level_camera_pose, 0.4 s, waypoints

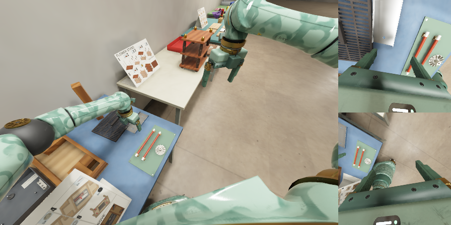R 200 270 397, 0 100 1, 97 0 26, 110. L -216 563 370, 1 100 0, 90 0 -45, 92. Base. Head -15 50. Camera 662, 0 76 64, 100 0 0
R550567349500600501597500526110 L446641343501600500590500455092 B500500500 E500500

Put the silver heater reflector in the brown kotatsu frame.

R550568349500600500597500526110 L446641343500600501590500456092 B527486438
